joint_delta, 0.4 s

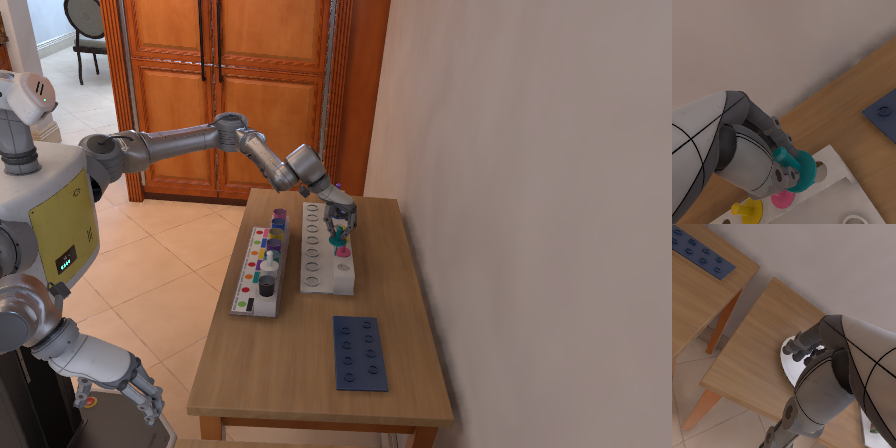R joints -15 89 38 130 -97 79 -143, 407 -389 225, 0 0 -100, 100 0 0, 104, tips 9 -10 133, 25 112 135, 7 113 135, -11 113 131. L joints 74 63 -67 106 57 -73 68, 734 260 187, 1 0 -100, -100 -8 -1, 8, tips 17 -38 134, 26 -64 136, 7 -61 135, -11 -43 66. Torso joints 705. Base. Camera 728 -885 908, 0 86 -52, 99 6 10

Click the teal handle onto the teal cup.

R500500498500499499500500 L467607522687525524494492t501486496i498509497m499504498r500499496 B500500500
